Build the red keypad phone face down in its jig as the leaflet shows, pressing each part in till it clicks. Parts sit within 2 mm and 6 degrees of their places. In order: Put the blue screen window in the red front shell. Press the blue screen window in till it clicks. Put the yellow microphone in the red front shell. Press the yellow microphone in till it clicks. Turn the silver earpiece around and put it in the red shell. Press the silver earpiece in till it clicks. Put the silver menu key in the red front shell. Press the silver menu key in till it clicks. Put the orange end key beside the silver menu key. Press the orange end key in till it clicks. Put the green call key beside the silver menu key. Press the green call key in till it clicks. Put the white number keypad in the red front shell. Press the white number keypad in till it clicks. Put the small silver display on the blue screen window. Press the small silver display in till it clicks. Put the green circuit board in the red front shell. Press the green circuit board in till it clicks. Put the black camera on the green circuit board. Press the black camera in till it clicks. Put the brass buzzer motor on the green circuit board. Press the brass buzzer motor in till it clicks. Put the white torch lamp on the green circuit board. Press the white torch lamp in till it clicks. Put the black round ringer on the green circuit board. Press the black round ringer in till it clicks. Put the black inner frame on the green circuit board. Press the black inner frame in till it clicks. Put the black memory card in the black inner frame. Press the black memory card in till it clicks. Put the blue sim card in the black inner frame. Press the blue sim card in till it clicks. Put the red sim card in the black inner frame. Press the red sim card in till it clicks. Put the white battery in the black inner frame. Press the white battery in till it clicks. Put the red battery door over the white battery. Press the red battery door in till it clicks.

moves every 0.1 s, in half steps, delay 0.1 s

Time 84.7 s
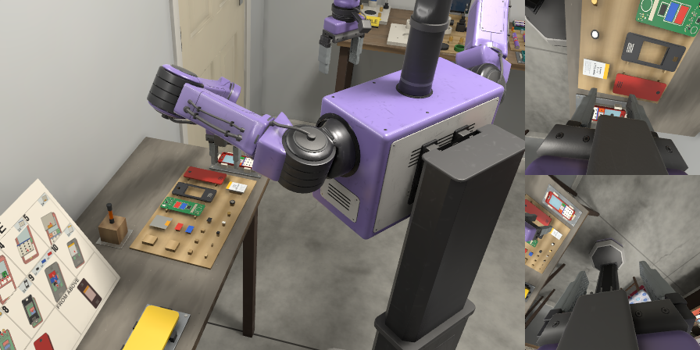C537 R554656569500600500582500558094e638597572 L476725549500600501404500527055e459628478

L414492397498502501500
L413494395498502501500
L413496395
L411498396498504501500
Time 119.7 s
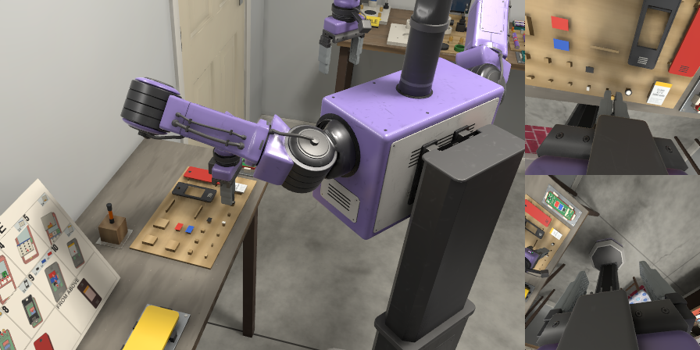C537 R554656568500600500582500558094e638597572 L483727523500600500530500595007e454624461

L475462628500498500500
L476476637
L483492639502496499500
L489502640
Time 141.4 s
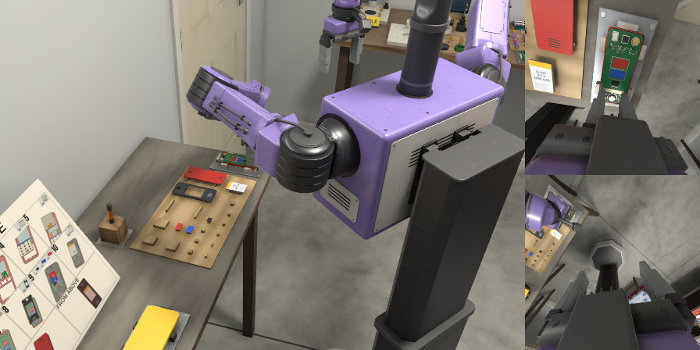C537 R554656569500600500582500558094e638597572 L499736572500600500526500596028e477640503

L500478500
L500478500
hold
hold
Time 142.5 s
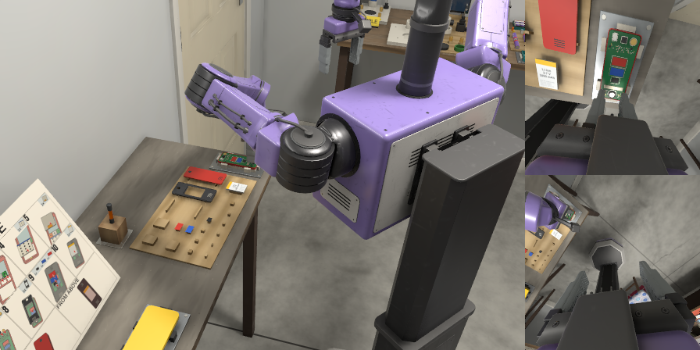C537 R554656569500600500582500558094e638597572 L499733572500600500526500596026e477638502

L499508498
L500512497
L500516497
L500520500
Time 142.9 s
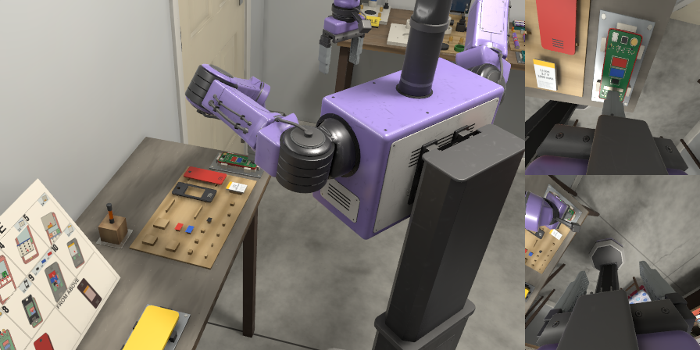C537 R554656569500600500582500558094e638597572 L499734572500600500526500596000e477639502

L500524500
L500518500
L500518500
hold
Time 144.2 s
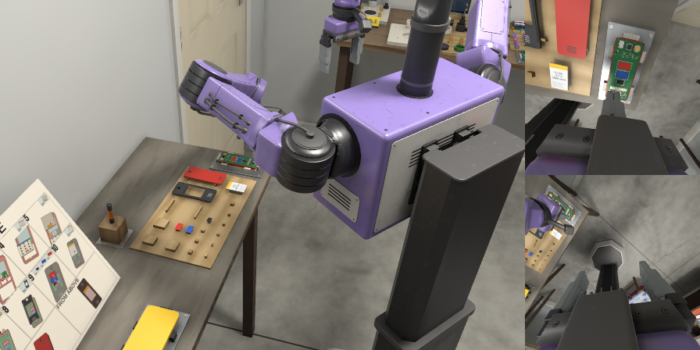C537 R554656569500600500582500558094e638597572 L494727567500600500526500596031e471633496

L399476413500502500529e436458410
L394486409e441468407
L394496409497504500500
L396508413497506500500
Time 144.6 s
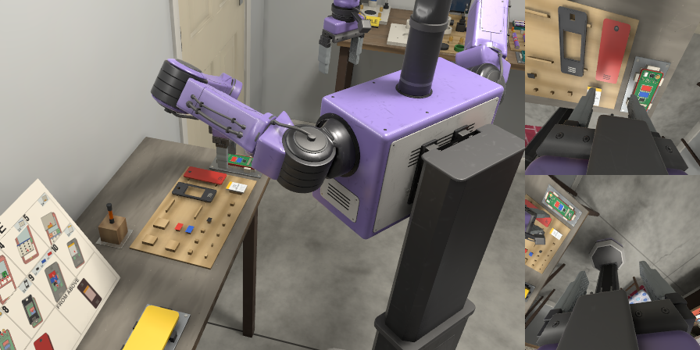C537 R554656569500600500582500558094e638597572 L478723554500600501527499596060e463628485

L406524420
L417536432
L440548449
L459552468
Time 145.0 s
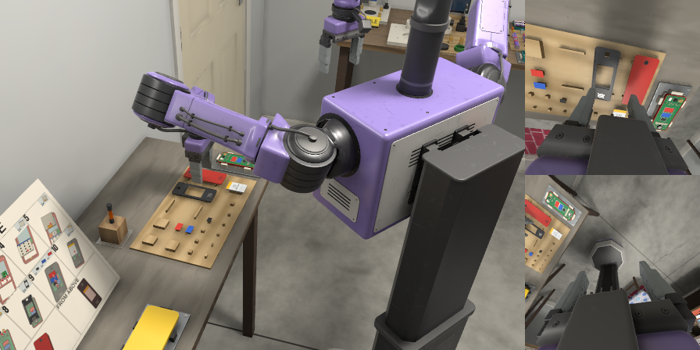C537 R554656569500600500582500558094e638597572 L463727541500600500530500596060e456628471

L481538484
L492520493
hold
hold
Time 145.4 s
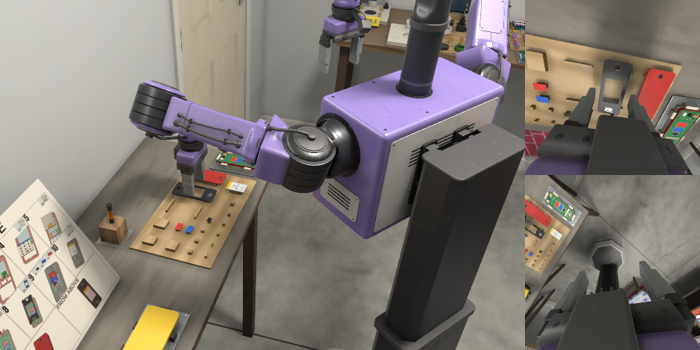C537 R554656569500600500582500558094e638597572 L459733538500600500530500596060e455631469

hold
L500510500
L500518503
L500528503
L501528502
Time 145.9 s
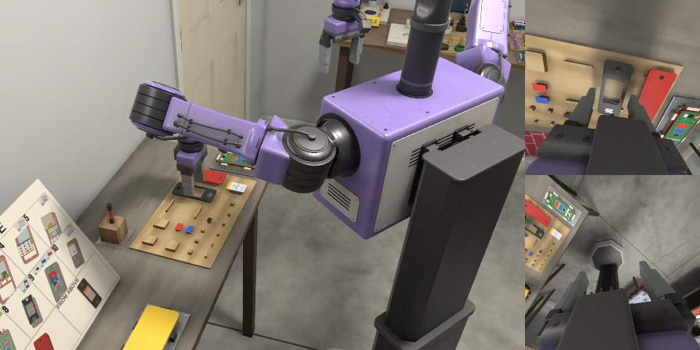C537 R554656569500600500582500558094e638597572 L459735538500600500529500596060e455633470

L502522499
hold
hold
L500500500501500502497
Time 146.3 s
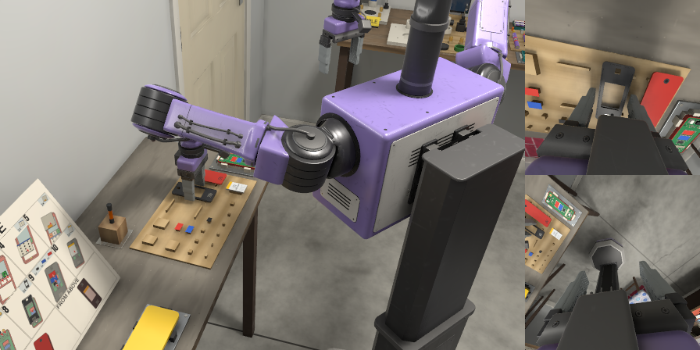C537 R554656569500600500582500558094e638597572 L459738538500600499530500596060e455634471

hold
L498498501500500500497
hold
L500498500500500500497
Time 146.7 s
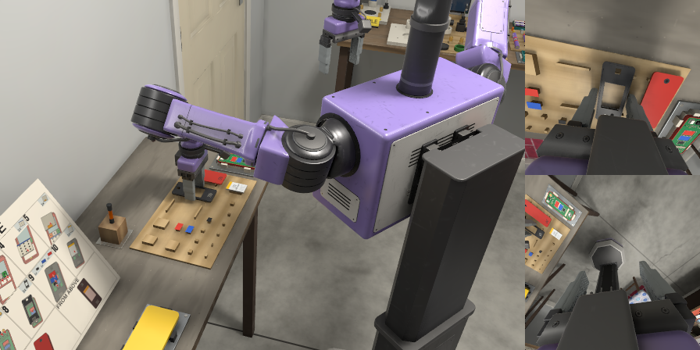C537 R554656569500600500582500558094e638597572 L459738538500600500530500596054e455634471

hold
L502500499500500500497
hold
L500500500500500500497
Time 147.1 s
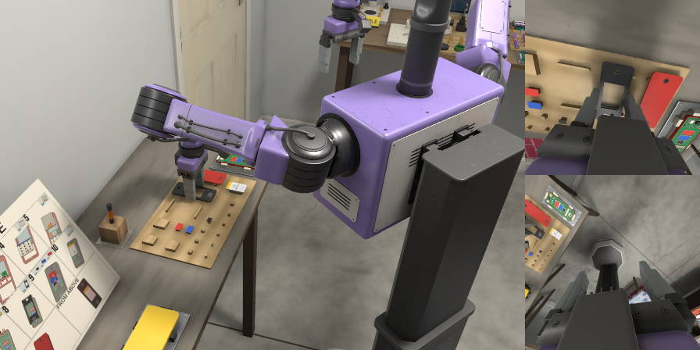C537 R554656569500600500582500558094e638597572 L459738538500600500530500596048e455634471

hold
hold
L500500500500500500497
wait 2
L500486500
L502470503
L515446517
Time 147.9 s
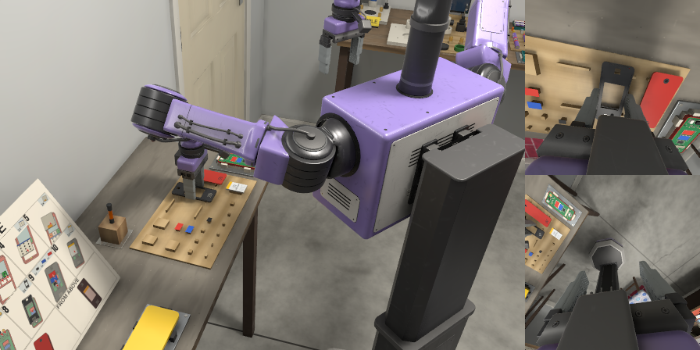C537 R554656569500600500582500558094e638597572 L459737538500600500530500596048e455633470

L531434532
L551432559
L565442579
L576458593500498500500
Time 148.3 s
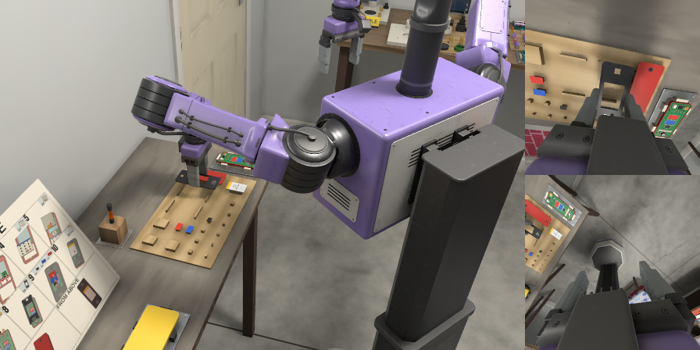C537 R554656568500600500582500558094e638597572 L464727545500600500530500596048e457628475

L579474598
L578494599500496500500
L574512597
L568526589
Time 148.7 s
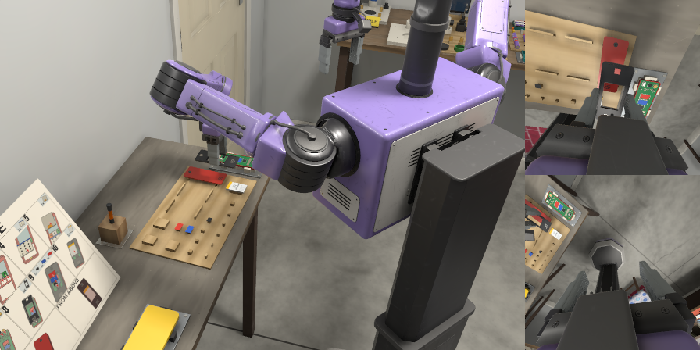C537 R554656569500600500582500558094e638597572 L477723561500600499528501596048e466630490

L560536578502498499500
L544544557
L527546537
L513536518
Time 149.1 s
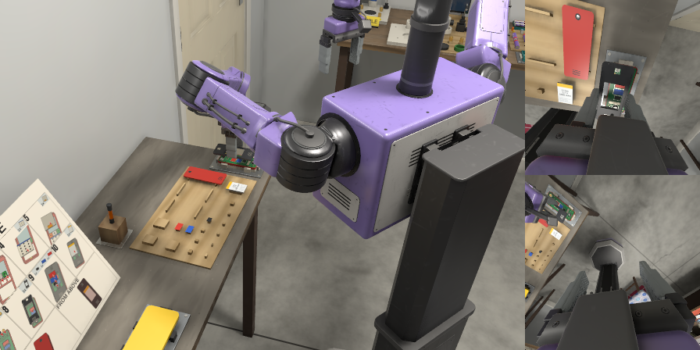C537 R554656569500600500582500558094e638597572 L487729574500600499527501596048e475638500

hold
hold
hold
hold
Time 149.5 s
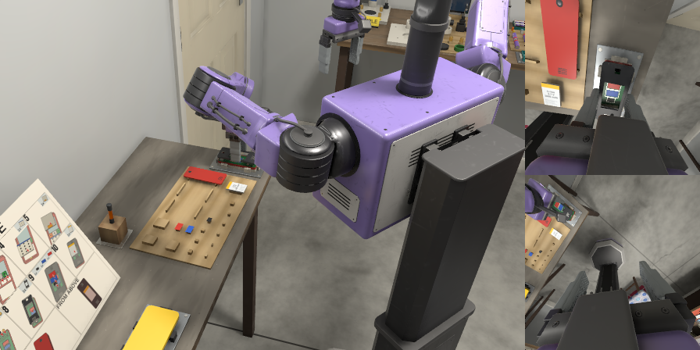C537 R554656569500600500582500558094e638597572 L488732575500600500527500596048e476639501

L500508500
L500516500501500502500
L500522500
L500518500
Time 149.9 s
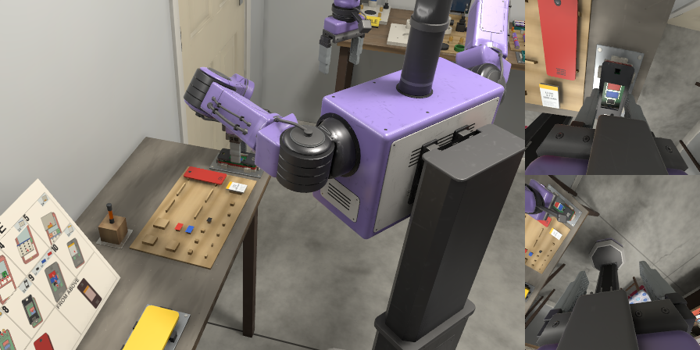C537 R554656569500600500582500558094e638597572 L488734575500600500527500596048e476641502

L500512500
L500506500500500500506
hold
hold
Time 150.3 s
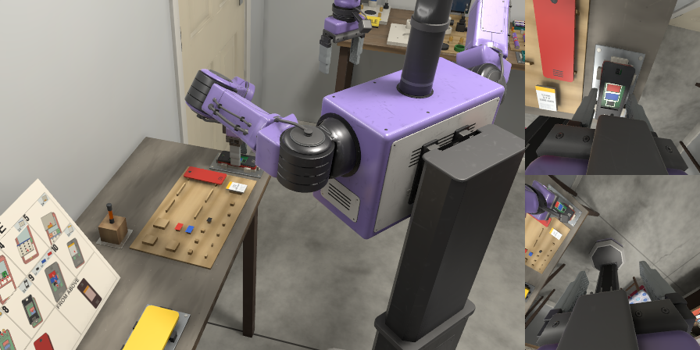C537 R554656569500600500582500558094e638597572 L488736575499600500527500596054e476641502

hold
L500498500
L502486499
L500476500
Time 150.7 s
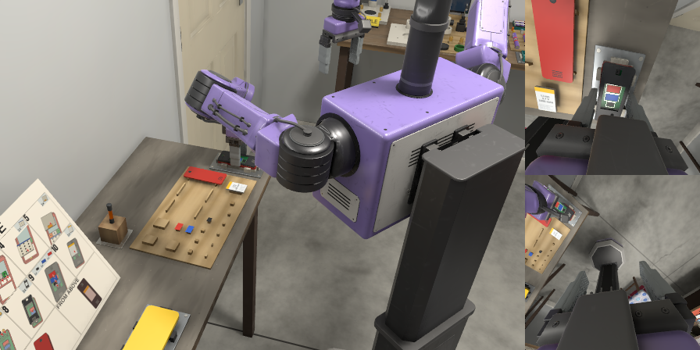C537 R554656569500600500582500558094e638597572 L488736575500600500527500596054e476642502

L500476500
hold
hold
hold
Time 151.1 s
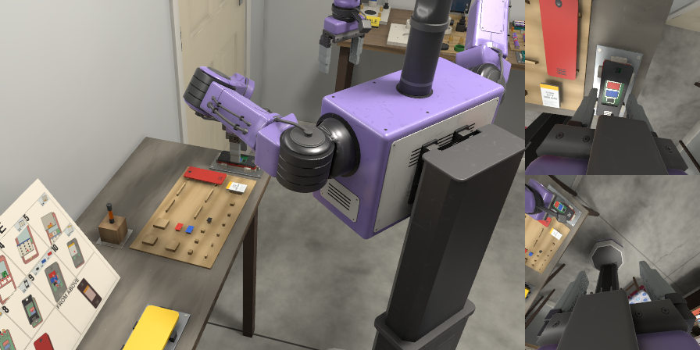C537 R554656569500600500582500558094e638597572 L488733575500600500527500596054e476640501

hold
L499500498500500500480
L499502498500498500500
L497504500
L500506500
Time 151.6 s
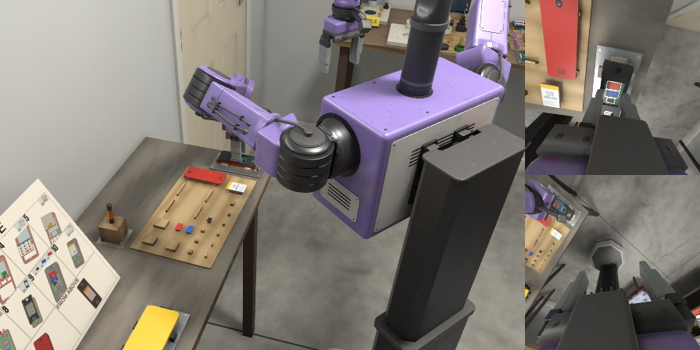C537 R554656569500600500582500558094e638597572 L488733575500600500526500596034e476640501

L500510500
L500514500
L500520500
L500526500
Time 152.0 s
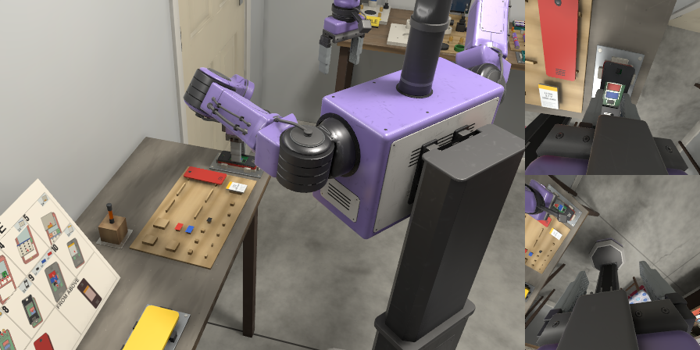C537 R554656569500600500582500558094e638597572 L488734575500600500526500597034e476641502

L500526500
L500532500
hold
L500530500
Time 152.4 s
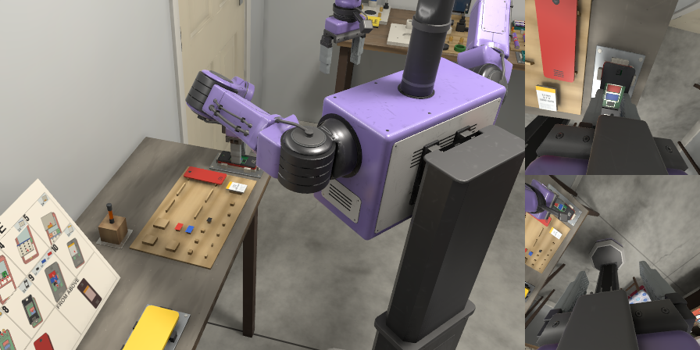C537 R554656568500600500582500558094e638597572 L488735575499600501526499597034e477642502

hold
hold
L500512500
L500496500
L500482500
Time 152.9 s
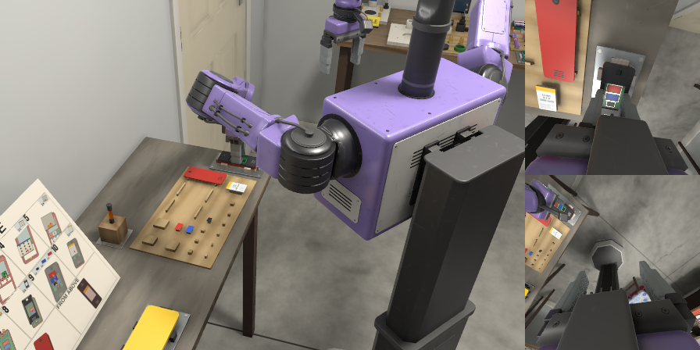C537 R554656568500600500582500558094e638597572 L488735575499600500526500597034e476642502

L499470496
L494456472
L487452442500500500492
L479456414
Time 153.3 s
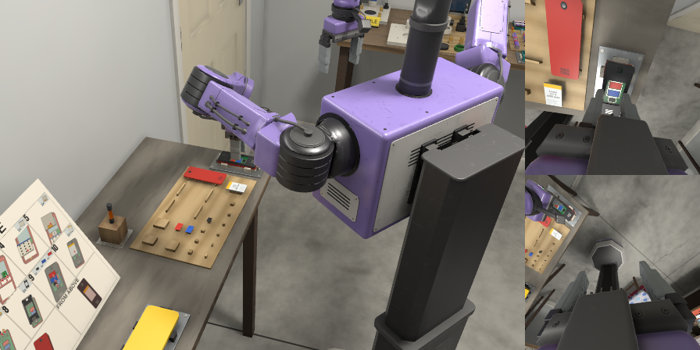C537 R554656569500600500582500558094e638597572 L487729572499600501526500597026e473636498

L473464396
L469474384
L468480379e446452403
L469484376
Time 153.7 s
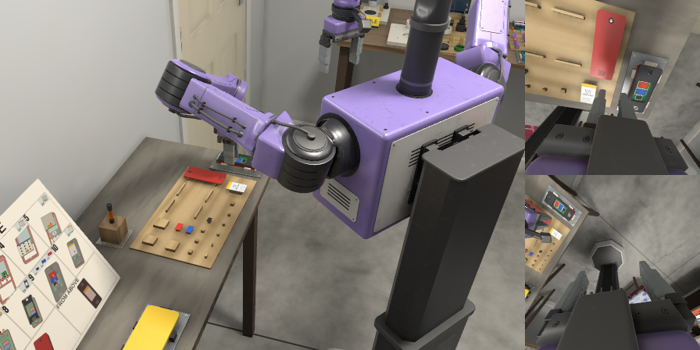C537 R554656569500600500582500558094e638597572 L482724554500600501526499597026e462627483

L469486376499502498500
L470492375497504500500
L469498376497506500500
L470512381
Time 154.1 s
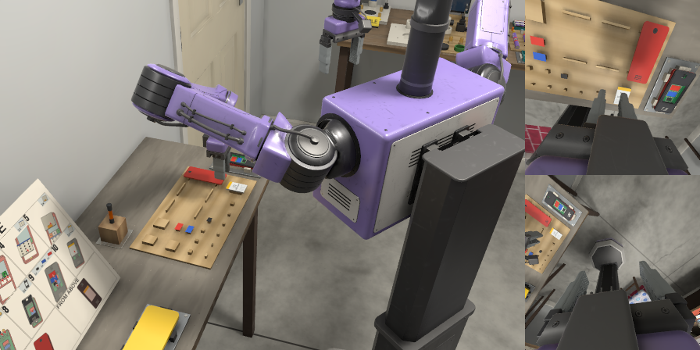C537 R554656569500600500582500558094e638597572 L477722533500600501528499596026e455622465

L471522387498504501500
L475536399
L479544414
L485550439
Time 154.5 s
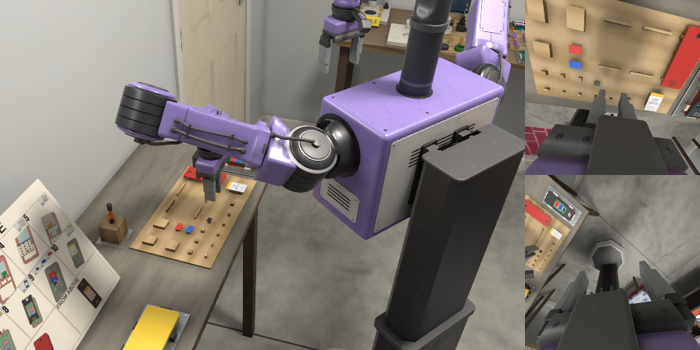C537 R554656569500600500582500558094e638597572 L473726517499600501530499596026e453623452

L492550462
L496536481
hold
L499506498500500500500
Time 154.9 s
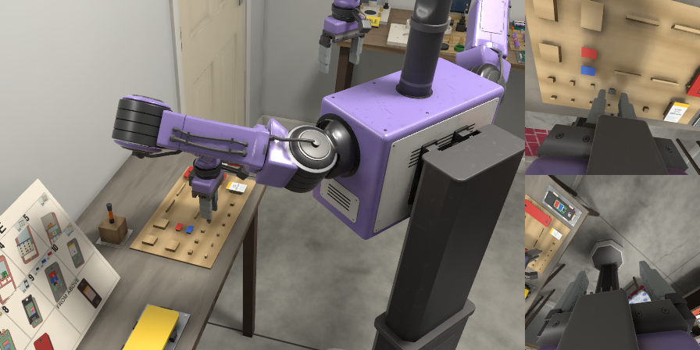C537 R554656569500600500582500558094e638597572 L471734510499600500530500596026e452627447

hold
hold
L500508500500496500500
L503516500499490498500
L503526500
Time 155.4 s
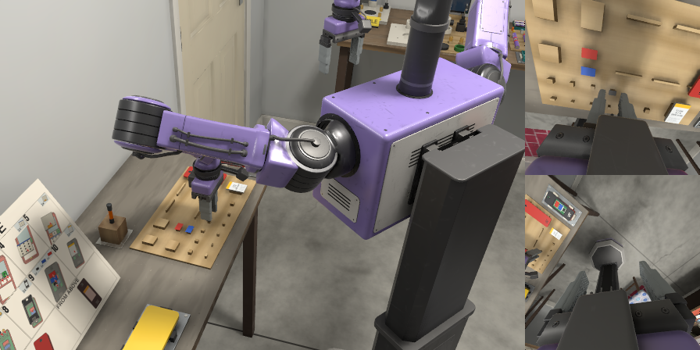C537 R554656569500600500582500558094e638597572 L471735510499600500529500596026e452627448

L503528500
L500522500
hold
hold
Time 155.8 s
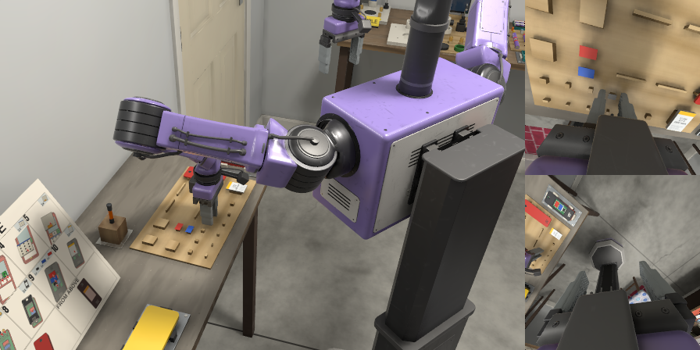C537 R554656569500600500582500558094e638597572 L472739510500600500525500597026e451629450

L500500500500500500497
hold
hold
L500500500500500500497
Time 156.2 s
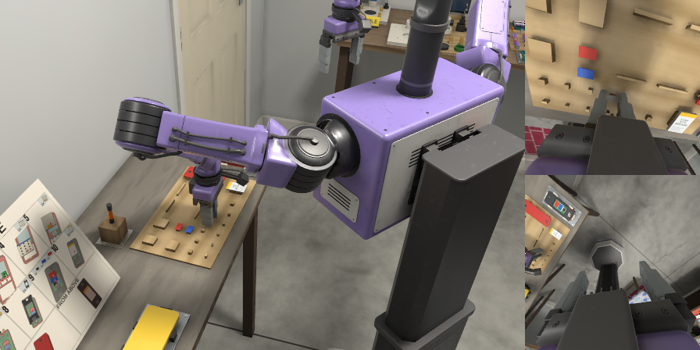C537 R554656569500600500582500558094e638597572 L472739510500600500525500597023e451629450

hold
L500500500500500500497
hold
L500500500500500500497
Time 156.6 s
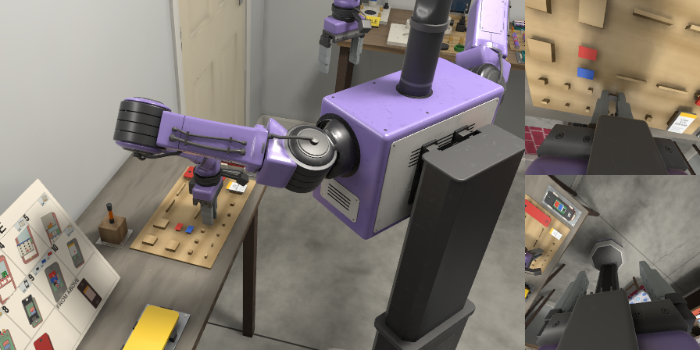C537 R554656569500600500582500558094e638597572 L472739510500600500525500597017e451629450

hold
L500500500500500500497
hold
hold
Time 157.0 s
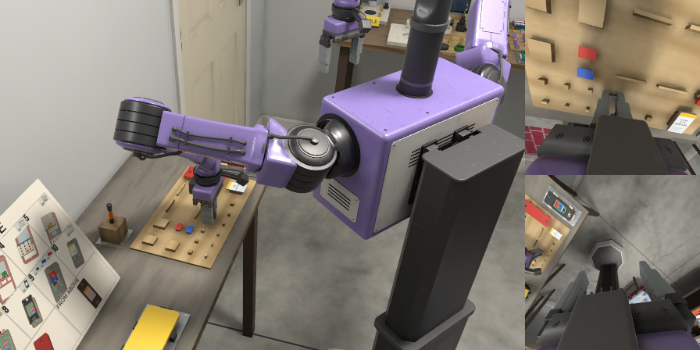C537 R554656569500600500582500558094e638597572 L472739510500600500525500597014e451629450

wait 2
L500484500
L500468503
L505446516
L509434536
L517430564
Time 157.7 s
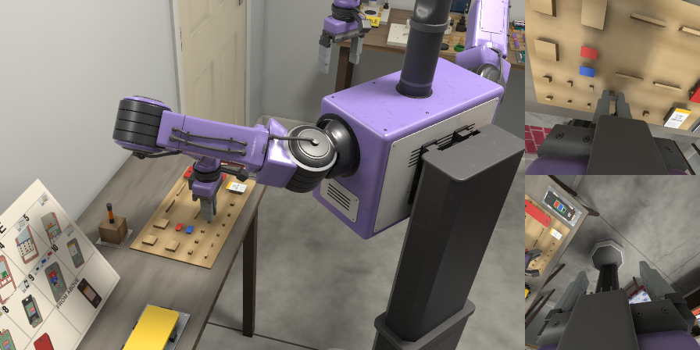C537 R554656569500600500582500558094e638597572 L472733512500600500525500597014e452626449

L524438589500500500500
L531456606
L535474616500502500500
L540490619
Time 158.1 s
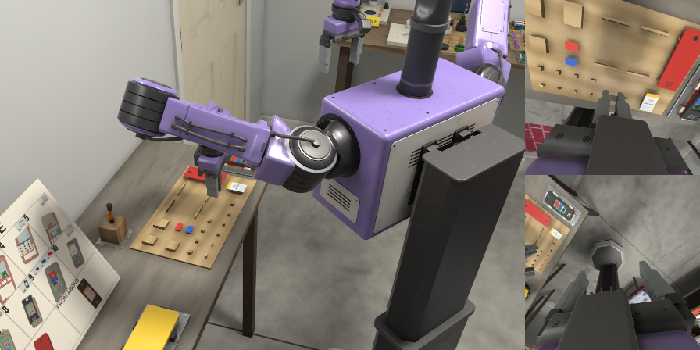C537 R554656569500600500582500558094e638597572 L476723526500600500525500597014e455622462

L540498619
L542506618
L542512618
L541518616
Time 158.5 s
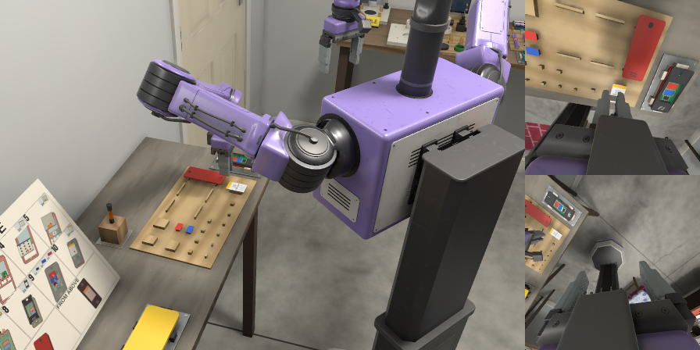C537 R554656569500600500582500558094e638597572 L482723544500600499526501597014e459624477

L539522613
L534524604
L530526592
L523530572
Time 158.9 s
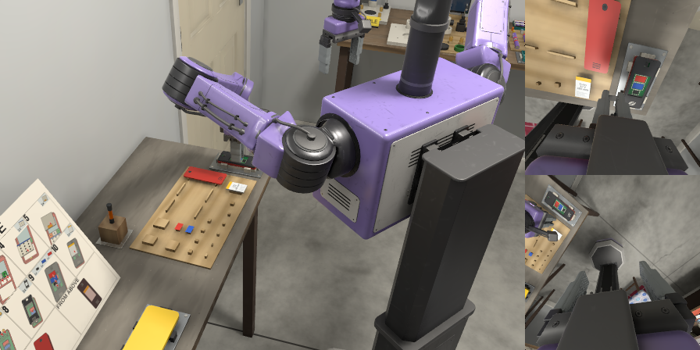C537 R554656569500600500582500558094e638597572 L489726563500600499526501597014e469631493

L516534553
L508526531
hold
hold
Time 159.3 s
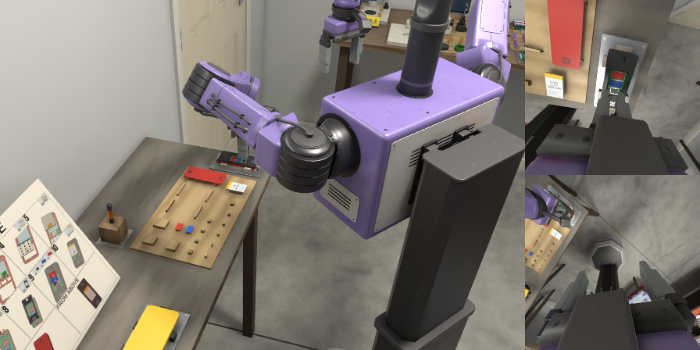C537 R554656569500600500582500558094e638597572 L493731574500600499526501597014e476637501

hold
L499500498
hold
hold
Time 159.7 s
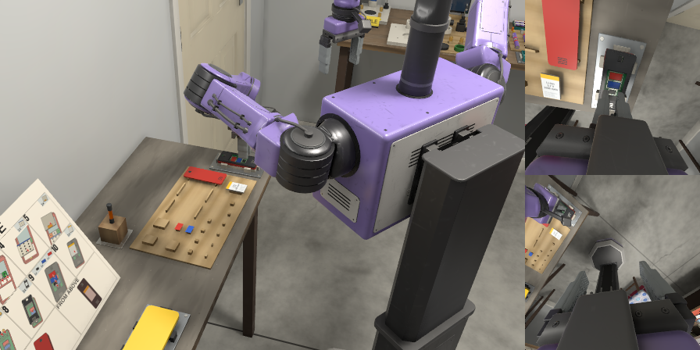C537 R554656569500600500582500558094e638597572 L492732574500600500526500597014e476638502

L500510500500502500500
L500518500500504500500
L500522500
L500518500
L500512500
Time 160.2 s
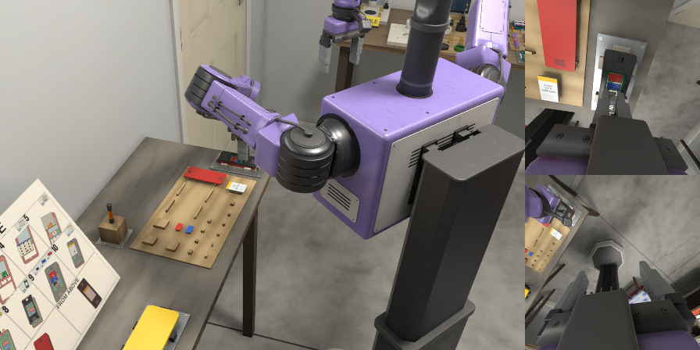C537 R554656569500600500582500558094e638597572 L492734574500600500528500596014e477640502

L500506500500500500505
L499502498
hold
hold
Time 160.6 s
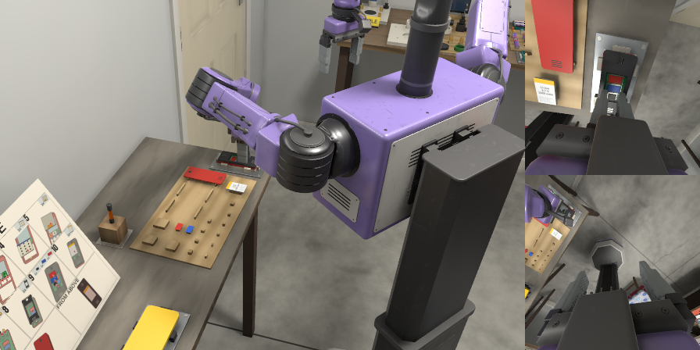C537 R554656569500600500582500558094e638597572 L492735574500600500528500596020e477640502

L500498500
L500488500
L500478500
L500478500
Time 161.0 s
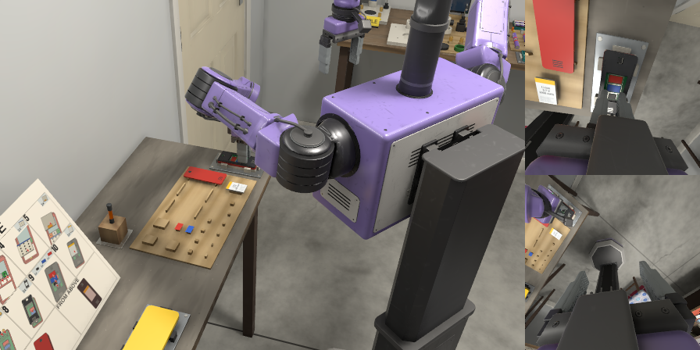C537 R554656569500600500582500558094e638597572 L492734574500600500528500596019e476639502

L502486499502500499508
hold
hold
hold
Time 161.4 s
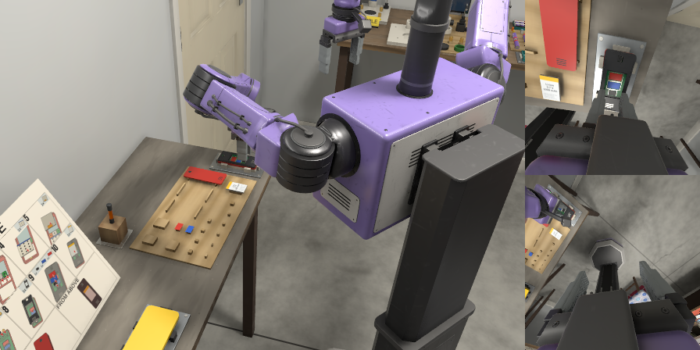C537 R554656569500600500582500558094e638597572 L492732574500600500528499596027e476638501

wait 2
L490500503500500500473
L482504503
L481512504
L490520503
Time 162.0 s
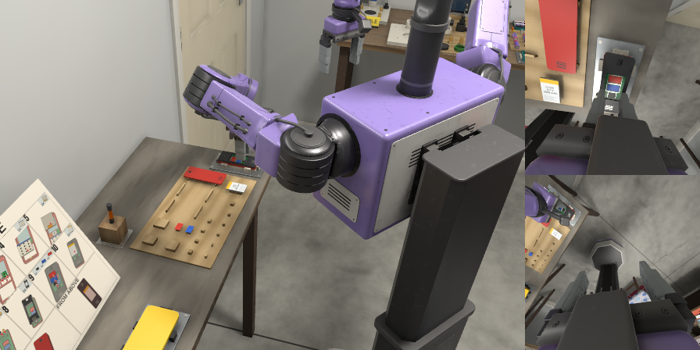C537 R554656569500600500582500558094e638597572 L490733575501600500528499596027e476639501

L498522501
L500520500
L502520499
L500524500
